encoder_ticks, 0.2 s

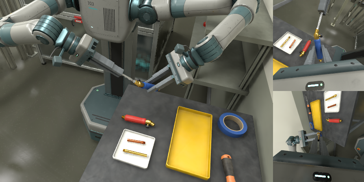R joints 87 7 -68 88 -70 60 -94, 539 251 228, -21 80 -56, -26 -60 -76, 9. L joints -9 108 3 115 144 -53 137, 483 362 144, 17 -67 -73, -80 -52 29, 26. Torso joints 618. Camera 1050 453 680, -69 -17 -70, -30 95 5
3033,2127,1269,3045,1247,2734,978,9,1948,3277,2087,3361,3690,1441,3607,26,618

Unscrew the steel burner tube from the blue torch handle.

3009,2117,1306,3047,1213,2764,572,0,1947,3277,2086,3362,3690,1441,3607,16,618
